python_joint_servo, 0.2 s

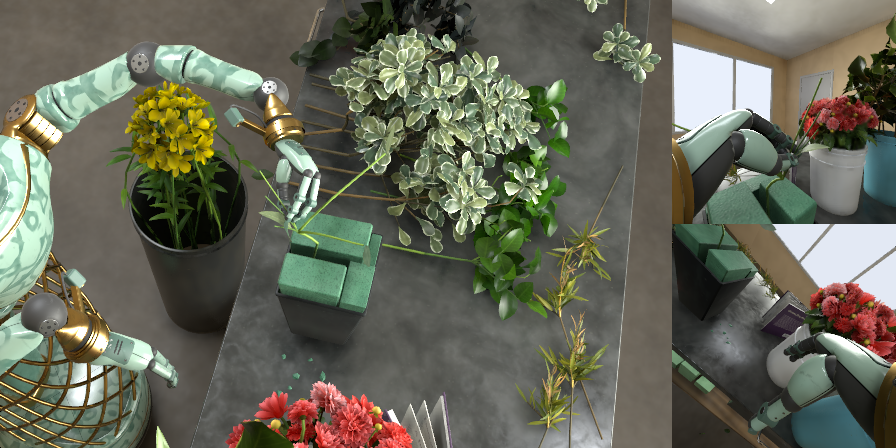R joints 153 50 67 101 105 84 -133, 393 -195 311, 0 0 -100, 100 0 0, 81, tips 13 -10 103, 18 89 104, 3 90 105. L joints 125 29 46 51 29 -49 -33, 544 81 356, 0 -88 -48, -86 24 -45, 0, tips 12 -33 104, 20 -45 106, 5 -45 105. Torso joints 716. Camera 686 -571 1590, -5 47 -88, 97 22 6
right.servo_j([2.668, 0.871, 1.165, 1.769, 1.840, 1.465, -2.316])
right.gripper.move(0.081)
right.move_thumb(0.013, -0.010, 0.103)
right.move_index(0.018, 0.089, 0.104)
right.move_middle(0.003, 0.090, 0.105)
left.servo_j([2.181, 0.512, 0.797, 0.886, 0.499, -0.858, -0.576])
left.gripper.move(0.000)
left.move_thumb(0.012, -0.033, 0.104)
left.move_index(0.020, -0.045, 0.106)
left.move_middle(0.005, -0.045, 0.105)
torso.move(0.716)

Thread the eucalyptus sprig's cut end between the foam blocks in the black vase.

left.servo_j([2.081, 0.482, 0.807, 0.808, 0.510, -0.887, -0.601])
left.move_thumb(0.013, -0.038, 0.103)
left.move_index(0.019, -0.041, 0.105)
left.move_middle(0.005, -0.042, 0.104)
